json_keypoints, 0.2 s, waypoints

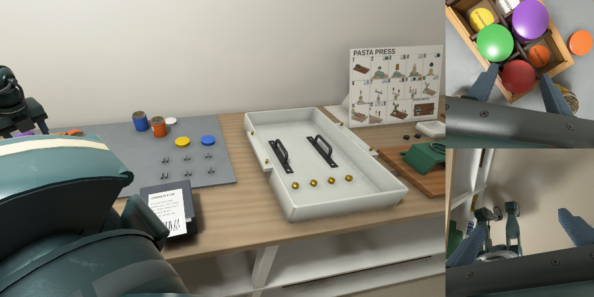R 391 -279 400, 0 0 -100, 0 -100 0, 110. L 36 791 102, -6 33 -94, 98 19 1, 63. Base. Head 45 39. Camera 90 60 453, 55 55 -63, 70 -71 0
{"right": {"points": [391.0, -279.0, 520.0, 391.0, -214.0, 400.0, 391.0, -344.0, 400.0]}, "left": {"points": [42.8, 751.0, 214.9, 76.5, 798.9, 102.3, -5.2, 783.2, 101.8]}, "base": [0.0, 0.0, 0.000], "head": [0.779, 0.679]}

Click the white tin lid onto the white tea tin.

{"right": {"points": [391.1, -279.1, 519.9, 391.1, -214.1, 399.9, 391.1, -344.1, 399.9]}, "left": {"points": [55.3, 749.1, 224.5, 93.6, 793.4, 111.2, 8.3, 783.1, 110.9]}, "base": [0.1, 0.0, 0.000]}
